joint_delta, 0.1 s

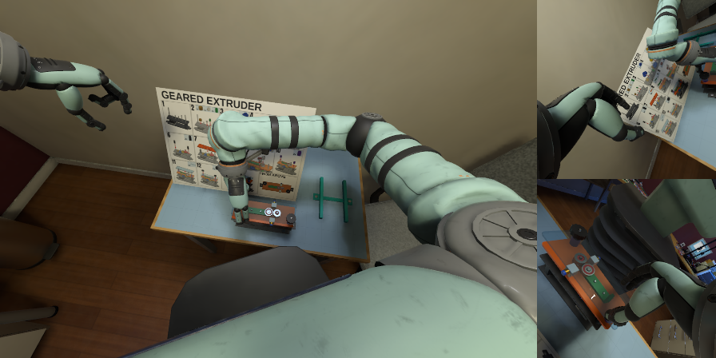R joints 65 30 -66 103 137 -111 -50, 308 -26 122, 0 0 -100, -97 23 0, 49, tips 16 5 105, 20 66 105, 5 67 105. L joints 109 82 -91 118 123 -53 14, 459 161 343, 1 0 -100, -57 82 0, 25, tips 13 -13 105, 13 -65 106, 5 -36 62. Torso joints 245. Base. Head -17 55. Camera 123 -21 611, 45 -17 -88, -29 -96 4

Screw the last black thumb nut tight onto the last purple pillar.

R500486493510490512516483t497508500i500500500m500500500 L499500500499501500498501t500500500i500501500m500500499 B500500500
